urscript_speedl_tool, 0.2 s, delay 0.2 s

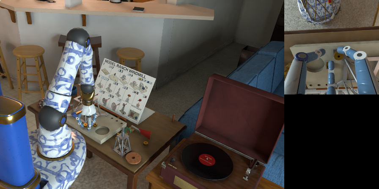R -228 948 1226, -1 100 -1, -35 0 94, 38, tips 0 -27 146, 28 9 146, -21 11 145. Base. Camera 1009, 4 51 86, 100 -8 0

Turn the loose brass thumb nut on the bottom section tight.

speedl(in_tool([0.087, 0.008, 0.012, 0.00, 0.00, 0.00]), a=5)
rq_move(184)
set_thumb([0.000, 0.000, 0.000])
set_index([-0.005, 0.003, -0.002])
set_middle([0.000, 0.000, 0.000])
set_base([0.000, 0.000, 0.00])
